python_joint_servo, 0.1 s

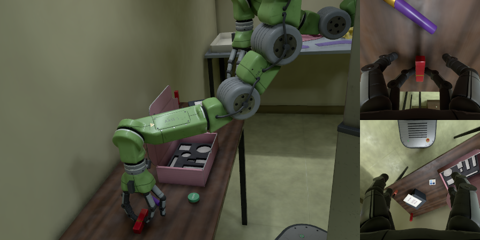R joints -43 -44 96 66 106 164 59, 317 24 288, 0 0 -100, 0 100 0, 126, tips 18 -74 147, 18 74 147, -18 74 147, -18 -74 147. L joints 58 3 24 61 28 -103 3, 291 575 24, -4 7 -100, -87 -49 0, 92, tips 18 54 147, 18 -54 147, -18 -15 147, -18 16 148. Torso joints 818. Base. Camera -370 949 673, 69 -58 -44, -69 -72 -12
right.servo_j([-0.749, -0.774, 1.676, 1.158, 1.844, 2.863, 1.022])
right.gripper.move(0.126)
right.move_thumb(0.018, -0.074, 0.147)
right.move_index(0.018, 0.074, 0.147)
right.move_middle(-0.018, 0.074, 0.147)
right.move_ring(-0.018, -0.074, 0.147)
left.servo_j([1.019, 0.053, 0.419, 1.059, 0.490, -1.803, 0.059])
left.gripper.move(0.092)
left.move_thumb(0.018, 0.054, 0.147)
left.move_index(0.018, -0.054, 0.147)
left.move_middle(-0.018, -0.015, 0.147)
left.move_ring(-0.018, 0.016, 0.148)
torso.move(0.818)
base.move(0.000, 0.000, 0.000)

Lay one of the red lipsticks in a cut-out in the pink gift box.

right.servo_j([-0.748, -0.776, 1.677, 1.159, 1.845, 2.863, 1.021])
left.servo_j([1.046, 0.083, 0.408, 1.017, 0.554, -1.813, 0.034])
left.gripper.move(0.093)
left.move_middle(-0.018, -0.005, 0.144)
left.move_ring(-0.018, 0.005, 0.144)
